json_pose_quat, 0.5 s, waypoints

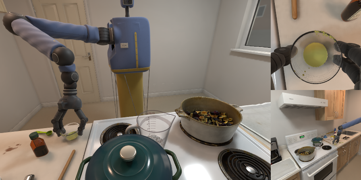R 805 -376 41, 38 -9 -92, -21 -98 1, 72, tips 0 -49 176, 15 45 178, -15 46 178. Camera 1323 -110 464, -91 11 -41, 13 99 -4
{"arm": {"position": [0.805, -0.376, 0.041], "rotation": [0.025, 0.975, -0.102, 0.197], "gripper": 0.072, "thumb": [0.000, -0.049, 0.176], "index": [0.015, 0.045, 0.178], "middle": [-0.015, 0.046, 0.178]}}

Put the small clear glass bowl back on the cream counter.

{"arm": {"gripper": 0.077, "thumb": [0.000, -0.052, 0.176], "index": [0.015, 0.047, 0.178], "middle": [-0.015, 0.050, 0.178]}}
